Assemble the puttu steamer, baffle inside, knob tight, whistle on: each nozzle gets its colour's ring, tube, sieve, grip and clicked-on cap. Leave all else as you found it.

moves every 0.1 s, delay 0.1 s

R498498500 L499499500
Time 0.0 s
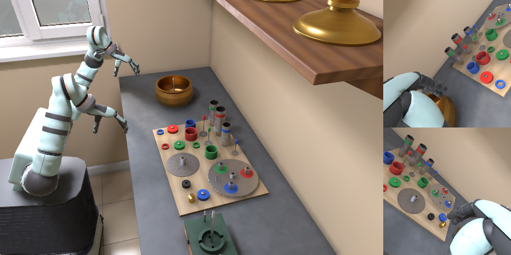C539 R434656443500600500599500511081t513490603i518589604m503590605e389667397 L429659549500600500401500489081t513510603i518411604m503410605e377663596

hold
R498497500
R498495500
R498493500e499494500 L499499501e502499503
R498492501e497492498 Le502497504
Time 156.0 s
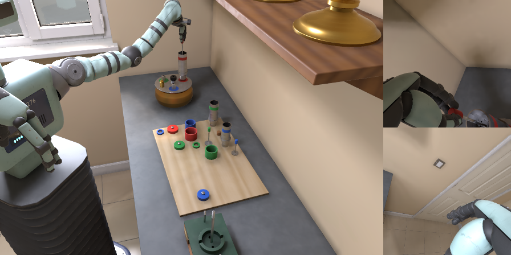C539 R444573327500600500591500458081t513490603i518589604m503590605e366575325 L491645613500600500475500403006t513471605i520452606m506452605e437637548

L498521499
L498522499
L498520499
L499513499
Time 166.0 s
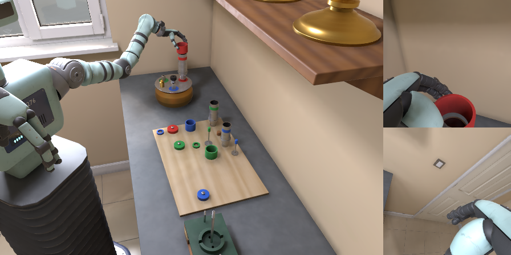C539 R444573327500600500591500458081t513490603i518589604m503590605e366575325 L490652613559572464443505418053t513495605i520429605m505429605e422656552

L496503498504500494500
L502501501
L504500503499500501500t500487499i500507500m500505500
L503501503496500504500
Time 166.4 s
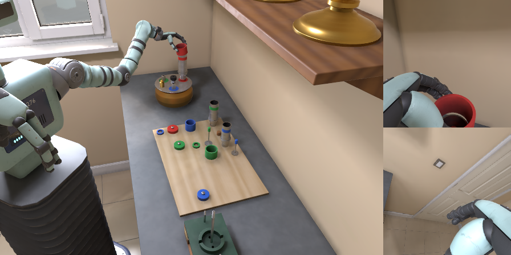C539 R443573327500600500591500458081t513490603i518589604m503590605e366575325 L489654613565569468444515418053t513495605i520429605m505429605e421662549

L502502501495500506500
L500502500496500507500
L498502500497500506500
L498503500497500504500
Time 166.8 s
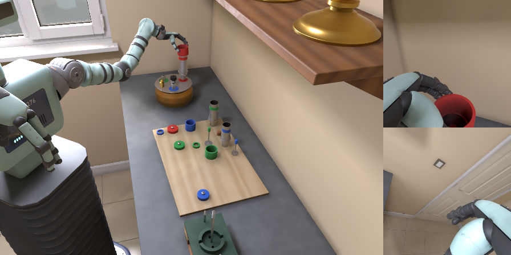C539 R444573327500600500591500458081t513490603i518589604m503590605e366575325 L491655613559572463443505418053t512494605i521429605m505428605e422657551

L498501499498500502500
L498499499
hold
hold
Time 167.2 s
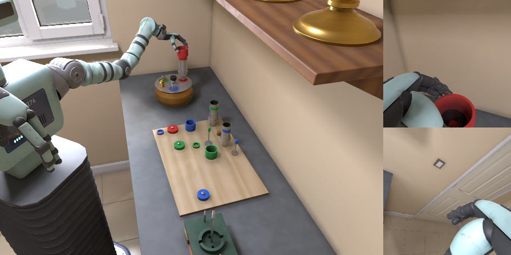C539 R444573327500600500591500458081t513490603i518589604m503590605e366575325 L490657613556573461443500418053t512494605i521429605m505428606e422655552

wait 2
L498498499
hold
L498498499
hold
Lt502488499
hold
L498503499
L498513499
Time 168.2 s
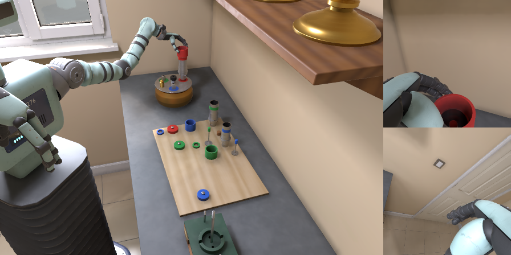C539 R444573327500600500591500458081t513490603i518589604m503590605e366575325 L490657613556573461443500418053t513494604i521429605m505428606e422656552

L499520499
L499523499
L498523499
L498523499
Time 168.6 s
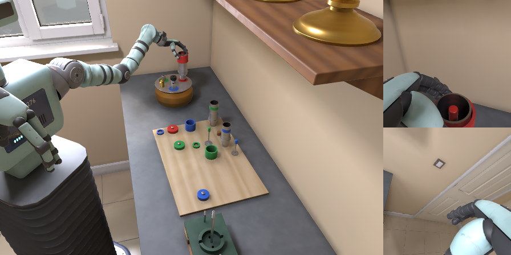C539 R444573327500600500591500458081t513490603i518589604m503590605e366575325 L490667613556573461443500418053t513494604i521429606m505428606e421660550

L498522500
L498522500
L499518499
L499510499
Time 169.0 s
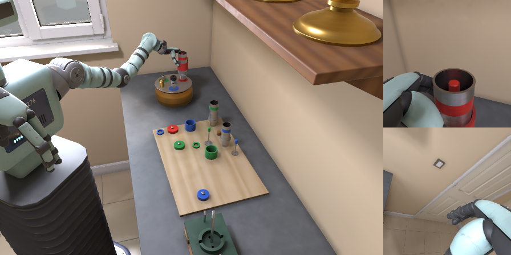C539 R444573327500600500591500458081t513490603i518589604m503590605e366575325 L490678613556573461443500418053t513494604i521429606m505428606e419664549

L498503499t500494500i500504500m500503500
Lt500499500i500500501m500501500
Lt500501500i500499500m500499500
Lt500502500i500499500m500498500
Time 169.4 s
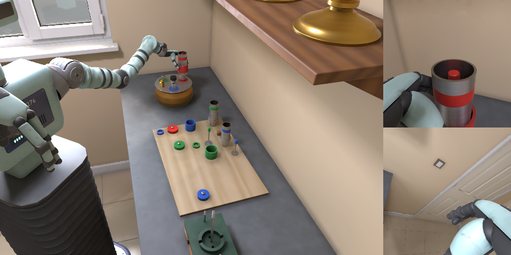C539 R444573327500600500591500458081t513490603i518589604m503590605e366575325 L490680613556573461443500418055t513495604i521428606m505427606e419665548

Lt500502500i500498500m500498500
Lt500503500i500497500m500497500
Lt500506500i499493500m500494500
Lt500505500
Lt500503500
hold
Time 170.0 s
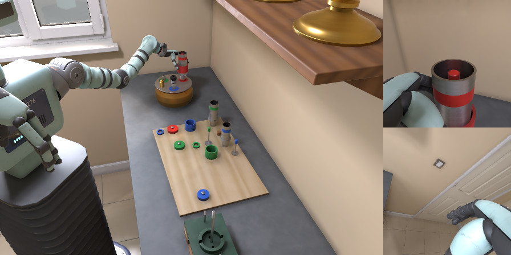C539 R444573327500600500591500458081t513490603i518589604m503590605e366575325 L490680613556573461443500418069t513502604i520420606m505420606e419665548

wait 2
L499492500
L499483500
L499471499e506490503
L498459499e507486505
